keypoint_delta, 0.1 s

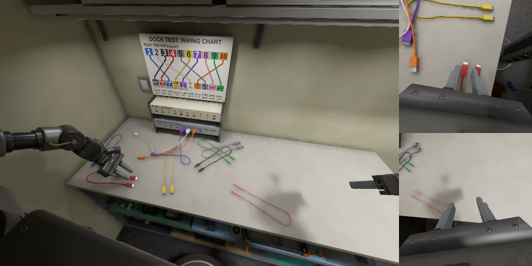R 504 411 208, -2 90 43, 100 -1 6, 50. L -342 613 363, 54 84 -7, -12 0 -99, 27. Base. Camera 655, 0 69 73, 100 0 0

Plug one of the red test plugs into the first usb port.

L500514501501499505499499496 B500500500
